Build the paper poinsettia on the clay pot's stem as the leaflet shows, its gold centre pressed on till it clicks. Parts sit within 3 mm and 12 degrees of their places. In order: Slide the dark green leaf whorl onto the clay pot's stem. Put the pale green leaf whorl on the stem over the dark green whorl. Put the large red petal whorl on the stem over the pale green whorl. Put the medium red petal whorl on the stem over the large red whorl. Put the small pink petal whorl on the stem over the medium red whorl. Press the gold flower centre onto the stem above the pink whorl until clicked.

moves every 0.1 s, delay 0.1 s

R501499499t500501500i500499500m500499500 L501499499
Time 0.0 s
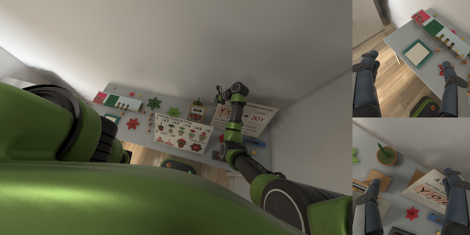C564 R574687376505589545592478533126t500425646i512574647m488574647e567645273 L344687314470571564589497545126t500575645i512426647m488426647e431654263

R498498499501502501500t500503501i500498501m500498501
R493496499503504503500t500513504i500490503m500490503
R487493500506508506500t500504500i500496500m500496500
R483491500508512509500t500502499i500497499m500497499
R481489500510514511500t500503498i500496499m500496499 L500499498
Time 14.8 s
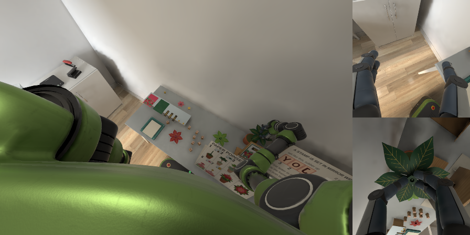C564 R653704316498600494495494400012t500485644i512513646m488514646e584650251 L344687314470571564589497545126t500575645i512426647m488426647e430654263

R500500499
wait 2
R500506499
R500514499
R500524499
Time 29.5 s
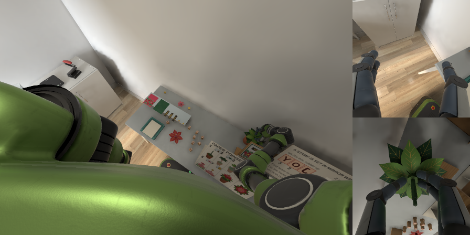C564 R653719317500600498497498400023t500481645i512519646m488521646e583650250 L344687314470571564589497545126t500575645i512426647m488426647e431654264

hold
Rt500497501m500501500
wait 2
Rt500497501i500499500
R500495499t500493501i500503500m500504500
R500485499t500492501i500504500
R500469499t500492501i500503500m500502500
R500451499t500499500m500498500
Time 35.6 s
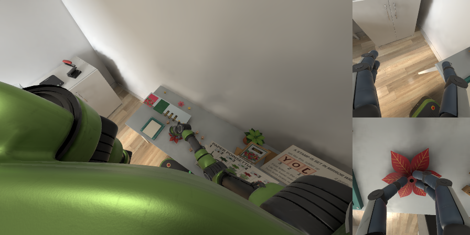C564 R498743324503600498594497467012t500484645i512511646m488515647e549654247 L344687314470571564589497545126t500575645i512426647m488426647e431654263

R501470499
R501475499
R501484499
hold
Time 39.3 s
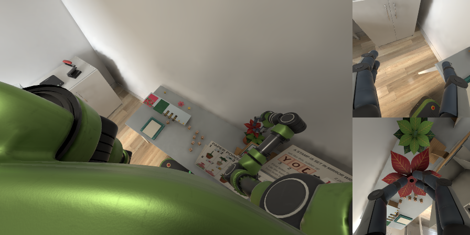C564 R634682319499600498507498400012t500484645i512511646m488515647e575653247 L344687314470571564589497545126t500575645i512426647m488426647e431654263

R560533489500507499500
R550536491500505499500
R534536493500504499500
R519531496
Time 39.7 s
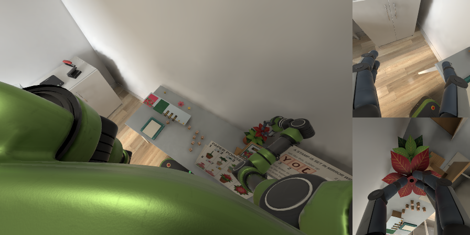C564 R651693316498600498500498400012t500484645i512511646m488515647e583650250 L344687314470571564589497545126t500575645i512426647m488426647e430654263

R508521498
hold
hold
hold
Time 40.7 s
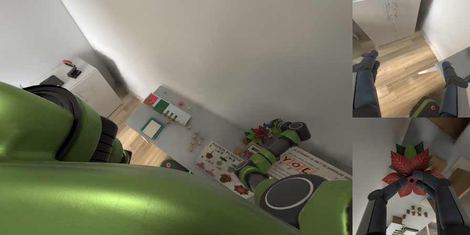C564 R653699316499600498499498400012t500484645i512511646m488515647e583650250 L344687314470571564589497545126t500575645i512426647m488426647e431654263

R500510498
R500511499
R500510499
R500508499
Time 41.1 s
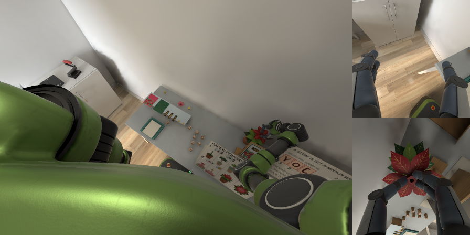C564 R653702316499600498499498400012t500484645i512511646m488515647e583650250 L344687314470571564589497545126t500575645i512426647m488426647e431654263

hold
hold
hold
hold
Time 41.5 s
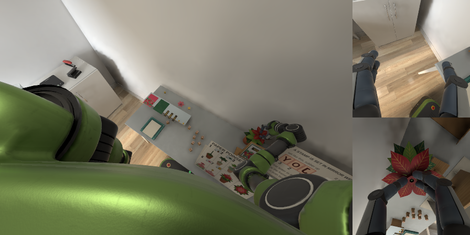C564 R653704316499600498499498400012t500484645i512511646m488515647e583650250 L344687314470571564589497545126t500575645i512426647m488426647e431654263

hold
hold
R499500498
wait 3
R500505499
R500512499
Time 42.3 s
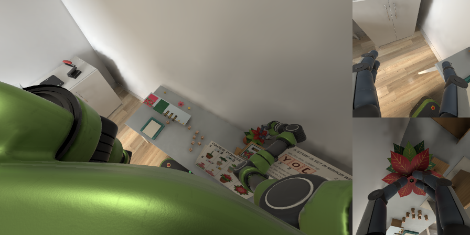C564 R653704316499600498499498400012t500484645i512511646m488515647e583650249 L344687314470571564589497545126t500575645i512426647m488426647e430654263

R500521499
R500525499
R499524499i500498499m500492497
R499519498t500506498m500494498
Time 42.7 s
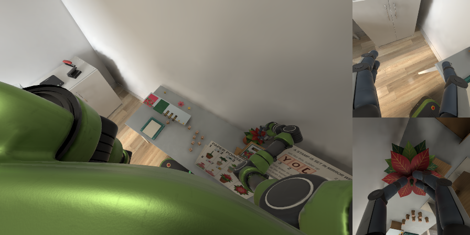C564 R653711316499600497499497400012t500484645i512511646m488515647e583650250 L344687314470571564589497545126t500575645i512426647m488426647e431654263

R499512498t500502499i500499500m500498499
R500506498t500499500i500501500m500501500
Rt500498500i500502500m500502500
R500500499t500497500i500504500m500503500
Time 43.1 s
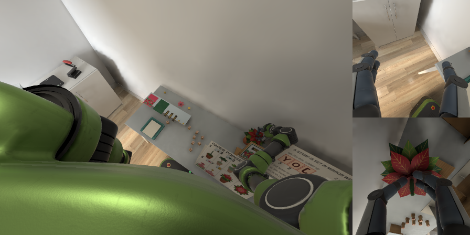C564 R653715315499600498499498400014t500483645i512512646m488516647e583650249 L344687314470571564589497545126t500575645i512426647m488426647e430654263

Rt500496500i500504500m500504500
Rt500496500
Ri500502500m500503500
Rt500497500
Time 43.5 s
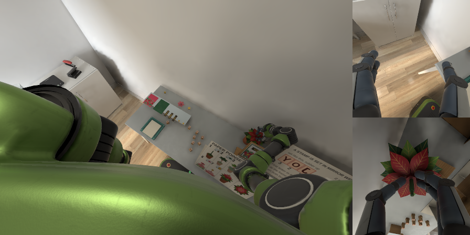C564 R653715316499600498499498400021t500480645i512516646m488519647e583650250 L344687314470571564589497545126t500575645i512426647m488426647e431654263

Rm500502500
Rm500502500
hold
Rt500499501
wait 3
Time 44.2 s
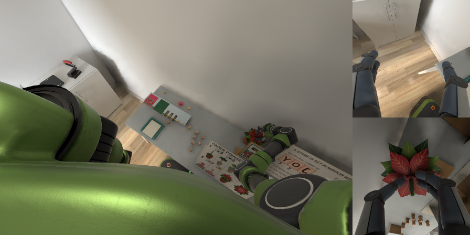C564 R653714316499600498499498400024t500478645i512517646m488521647e583650250 L344687314470571564589497545126t500575645i512426647m488426647e431654263

R500489499t500496500i500505500m500503500
R500477499t500495501
R501458498t500498500m500502500
R502445494501501498500t500501500i500503500m500499500
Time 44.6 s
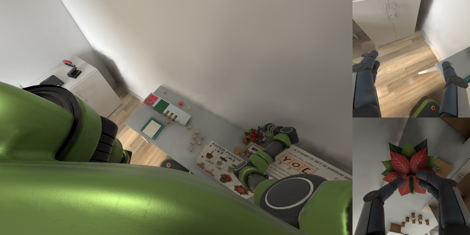C564 R653711315499600498499498400031t500475646i512521646m488523647e582650249 L344687314470571564589497545126t500575645i512426647m488426647e430654263

R508441481505503494500m500499500
R515445466508505490500
R521455452510507486500
R525463443511508484500
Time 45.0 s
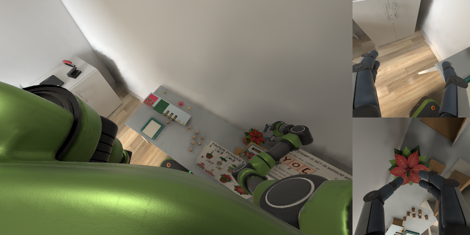C564 R656693309506600503495504400030t500476645i512523646m488523647e579652244 L344687314470571564589497545126t500575645i512426647m488426647e431654263

R527472438510509483500
R527478435509510482500
R527487433507511483500
R526496432505512485500
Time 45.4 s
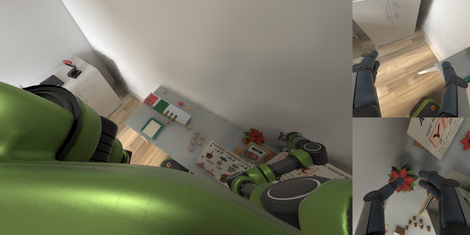C564 R665683291525596513488517402030t500476645i512523646m488523647e570655236 L344687314470571564589497545126t500575645i512426647m488426647e431654264

R523508432503513488500
R521518433501514491500
R517529436500514495500
R515536439499514498500
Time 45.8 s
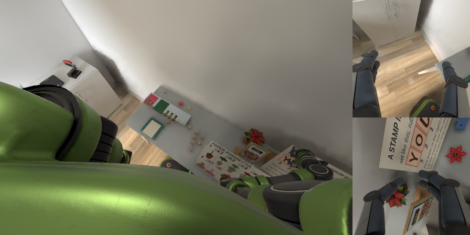C564 R673686269539591513476523406030t500476645i512523646m488523647e564656232 L344687314470571564589497545126t500575645i512426647m488426647e431654264

R512543442498514503500
R511547445498515507500
R510550447498515512500
R509551448498515515500
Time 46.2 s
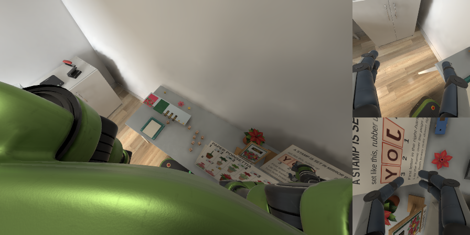C564 R678700251537593505461521410030t500476645i512523646m488523647e565655231 L344687314470571564589497545126t500575645i512426647m488426647e431654264

R508552451498514518500
R507554453498514519500
R507558459499513520500
R506561465499512520500
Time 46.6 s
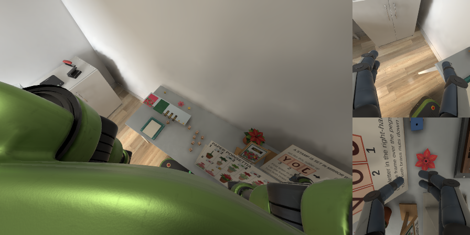C564 R680717235519598499444510418030t500476645i512523646m488523647e577654229 L344687314470571564589497545126t500575645i512426647m488426647e431654264

R504561475500511518500
R502559484499509514500
R500549492
R499538496
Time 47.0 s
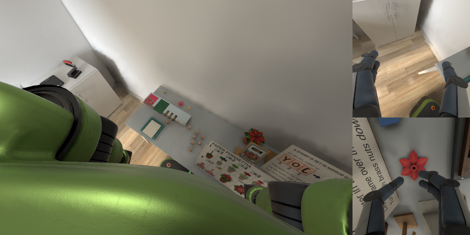C564 R681737227499600498434498425030t500476645i512523646m488523647e592649226 L344687314470571564589497545126t500575645i512426647m488426647e430654264

R499523499500501501500
hold
hold
hold
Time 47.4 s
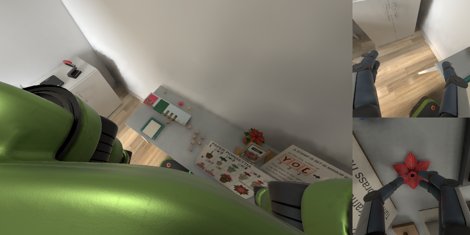C564 R681745227497600497433496426030t500476645i512523646m488523647e596647226 L344687314470571564589497545126t500575645i512426647m488426647e430654264

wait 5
R500500501
hold
hold
hold
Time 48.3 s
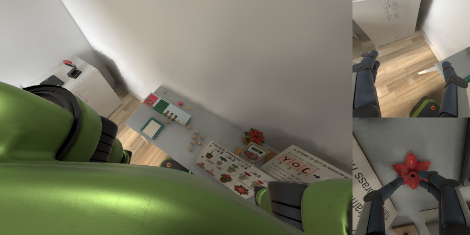C564 R681745227498600497433497426030t500476645i512523646m488523647e596647226 L344687314470571564589497545126t500575645i512426647m488426647e430654264

hold
R499503498
R499507497
R499510497
R499512498t500504500i500497500m500496500
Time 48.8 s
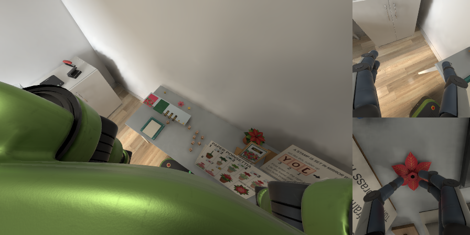C564 R681747226498600497433496426030t500476645i512523646m488523647e598646225 L344687314470571564589497545126t500575645i512426647m488426647e430654264

R499510499t500511500i500489500m500489500
R500507499t500503499i500498500m500498499
R500504499t500502500i500499500m500498500
R499502499t500504500i500496500
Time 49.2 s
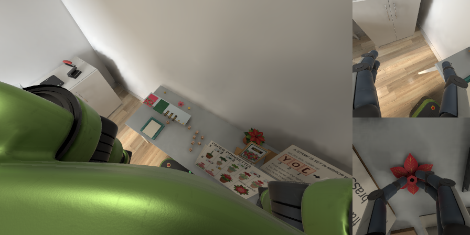C564 R681749226498600498433497426017t500483644i512517646m488517646e600645225 L344687314470571564589497545126t500575645i512426647m488426647e431654264

R499499500t500503501i500497501m500501501
R499495500t500503500i500496500
R499486500t500501500i500499500m500498500
R500477500t500503498i500497498m500495498
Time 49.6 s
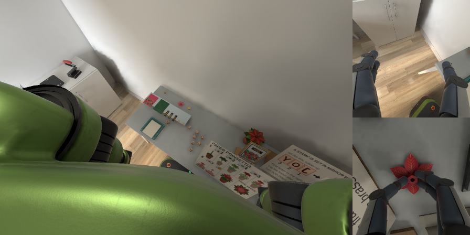C564 R681748226498600498433497426015t500485646i512516647m488518647e598646225 L344687314470571564589497545126t500575645i512426647m488426647e430654264

R500470500t500505498i500496498m500494498
R499467500
R499470499t500506498i500496499
R499476499m500495499
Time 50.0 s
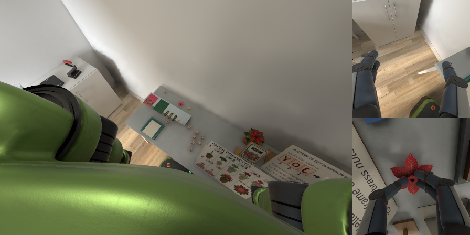C564 R681738226498600497433497426013t500486645i512515646m488516646e592649226 L344687314470571564589497545126t500575645i512426647m488426647e431654264

R499484499t500506498
Ri500495499m500494498
Rt500506498
Ri500495498
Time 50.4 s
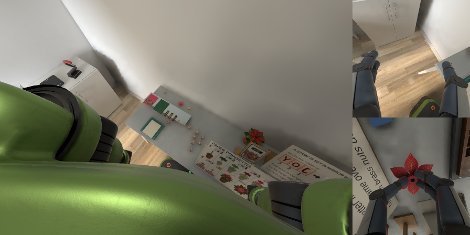C564 R681734226498600497433497426013t500486645i512514646m488516646e590650226 L344687314470571564589497545126t500575645i512426647m488426647e430654264

Rm500494498
R500500500
R500494500500499500500t500507497
R500484501500498499500i500495498m500493498
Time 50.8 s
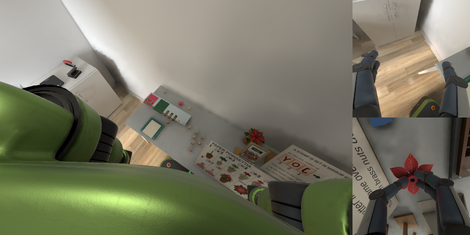C564 R681734226498600497433496426012t500486645i512514646m488516646e590650226 L344687314470571564589497545126t500575645i512426647m488426647e430654264

R500470507500495497500
R499457517500492493500
R498448528500488490500
R498444537500486487500
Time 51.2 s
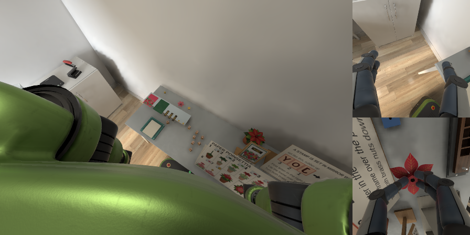C564 R681722230504600497439500421012t500486644i512514646m488516646e584652228 L344687314470571564589497545126t500575645i512426647m488426647e430654264

R497444544501485486500
R497446547501484485500
R496447548501484486500
R496447549501484487500
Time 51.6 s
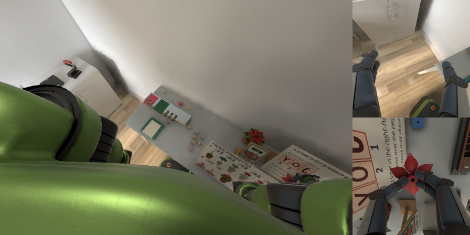C564 R681704245520598500454509412012t500486644i512514646m488516646e575654231 L344687314470571564589497545126t500575645i512426647m488426647e431654264

R495447549502484489500
R493447548502484491500
R490448548501485494500
R486451550501485497500
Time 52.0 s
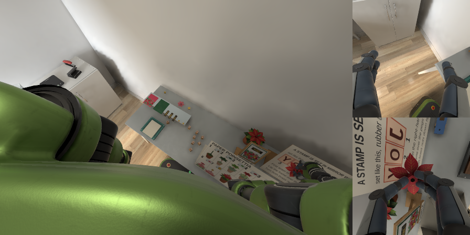C564 R679687261531595506472515405012t500486644i512514646m488516646e573654233 L344687314470571564589497545126t500575645i512426647m488426647e431654264

R481459553500486500500
R477469557500487503500
R473482560499489506500
R471495562499490509500
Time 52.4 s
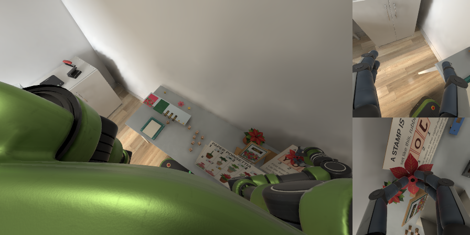C564 R672676279528596509486514402012t500486644i512514646m488516646e575654236 L344687314470571564589497545126t500575645i512426647m488426647e431654264

R470506562497491511500
R470515562496492512500
R471522561495493512500
R472528559494495513500
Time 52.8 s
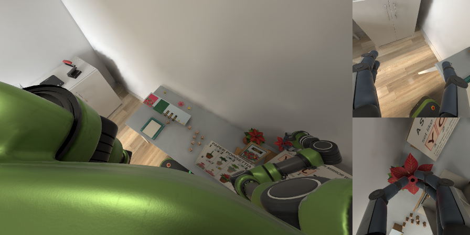C564 R662680299515599507493508401012t500486644i512514646m488516646e578653242 L344687314470571564589497545126t500575645i512426647m488426647e431654264

R475534553493496512500
R478539545493497510500
R483539533494498508500
R490535520
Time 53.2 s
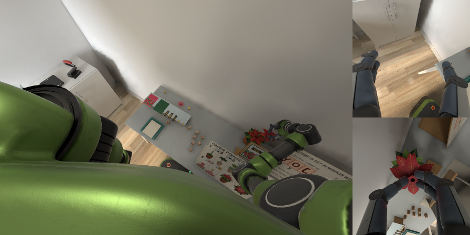C564 R654692314503600499497499400012t500486644i512514646m488516646e582651248 L344687314470571564589497545126t500575645i512426647m488426647e431654263

R495526509
R498515502500500501500
hold
hold
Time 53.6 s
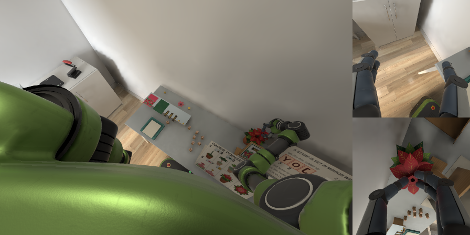C564 R652698317501600497497497400012t500486644i512514646m488516646e582650250 L344687314470571564589497545126t500575645i512426647m488426647e430654263

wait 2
R500500499
R500502498
R500505497
R500508497
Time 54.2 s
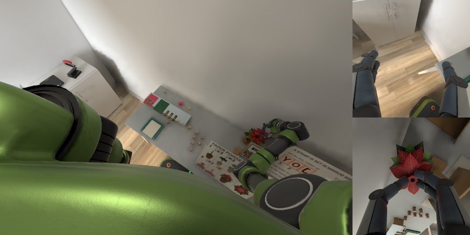C564 R652699317501600497497497400012t500486644i512514646m488516646e582650249 L344687314470571564589497545126t500575645i512426647m488426647e431654263

R500510498
R500511499
R500510499
R500508499
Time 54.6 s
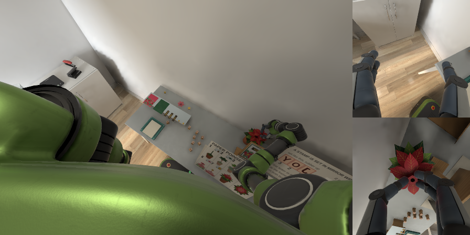C564 R653702316501600497497497400012t500486644i512514646m488516646e582650249 L344687314470571564589497545126t500575645i512426647m488426647e431654263

hold
R500502499
hold
hold
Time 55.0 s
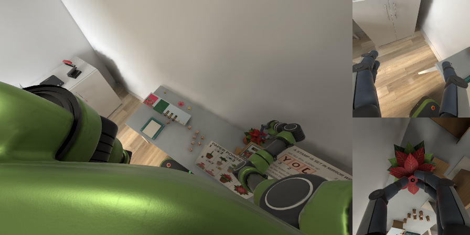C564 R653704316501600497497497400012t500486644i512514646m488516646e582651249 L344687314470571564589497545126t500575645i512426647m488426647e431654263

hold
hold
hold
R500499498
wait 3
R500507499
R500514499
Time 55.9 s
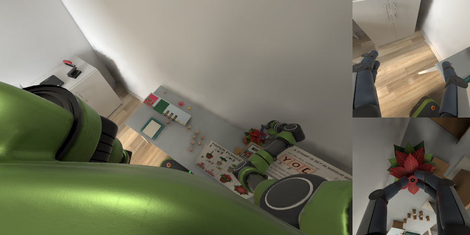C564 R653704316501600497497497400012t500486644i512514646m488516646e582651249 L344687314470571564589497545126t500575645i512426647m488426647e431654263

R500519499
R500518499t500505499i500496499m500495499
R500513499t500502500i500499500m500498500
Rt500499500i500501500m500501500
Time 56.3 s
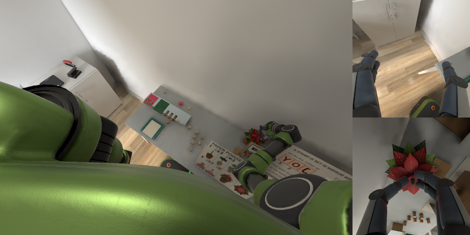C564 R653710316501600497497497400012t500486645i512514646m488516647e582651249 L344687314470571564589497545126t500575645i512426647m488426647e431654263

Rt500498500i500502500m500502500
Rt500497499i500503499m500503499
Rt500496500i500504500m500503500
Rt500497500m500503500
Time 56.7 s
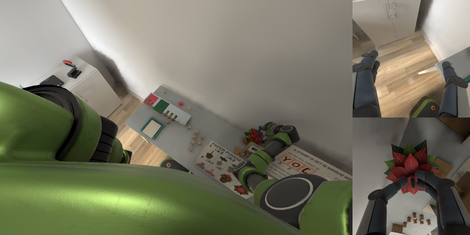C564 R653711316501600497497497400017t500484644i512517646m488518646e582651249 L344687314470571564589497545126t500575645i512426647m488426647e431654263

Rt500497500m500503500
Rm500503500
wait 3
Rt500499501
hold
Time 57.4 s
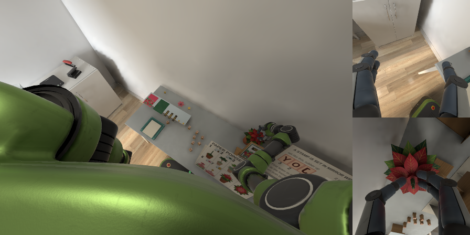C564 R653711316501600497497497400022t500481644i512519646m488521646e582651249 L344687314470571564589497545126t500575645i512426647m488426647e431654263

R500495499t500495501i500503500m500504501 L502499500500498499500t500497501i500502501m500502501
R500485499t500493501 L504500501501496498500t500487504i500510503m500510503
R498471499501500499500m500502500 L507500503501491495500t500495500i500505500m500505500
R494456500503500499500t500499500m500499500 L510500505502487493500
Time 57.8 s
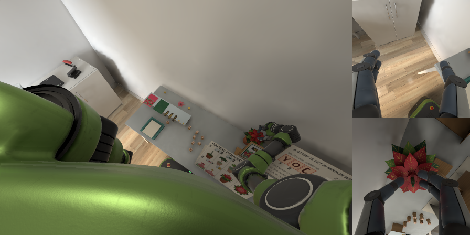C564 R652707316501600498497498400031t500475645i512522646m488524647e582651249 L345687315469571563587495549117t500567648i512433648m488433648e432654263

R483451502507500497500t500501500 L511501506503483491500t500495497i500506498m500506498
R467453505512500496500 L512501506503481491500t500495501i500503501m500503501
R452460508517499494500 L511501506504479491500t500499499i500501499m500501499
R443467510520499493500 L511501506504479491500t500496499i500503499m500503499
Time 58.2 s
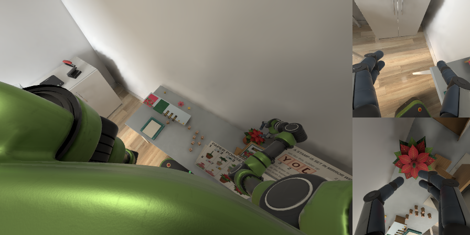C564 R644692318505599509497509400029t500476645i512522646m488523647e573653244 L348687317464573558575485565111t500564646i512436648m488436648e440655263

R438473512522499493500 L510501506505478491500t500491499i500509499m500509499
R436477513522500494500 L511501505505478491500t500490500i500511500m500511500
R435480515522500495500 L511501505506478492500t500492501i500506501m500506501
R435482516522500495500 L511500505506479492500t500497500i500502500m500502500
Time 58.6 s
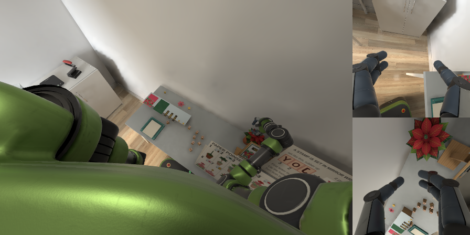C564 R625684323513594531499532405029t500476645i512522646m488523647e557656231 L352688319458574552555475580092t500555646i512446647m488446647e451656262

R435484518522499496500 L511500506507479493500t500491500i500509500m500509500
R436486520522499496500 L511500506507479493500t500496500i500504500m500504500
R438488521521500496500 L511501506507478494500t500487500i500510500m500510500
R440490522519500497500 L511501506507478494500t500496500i500505500m500505500
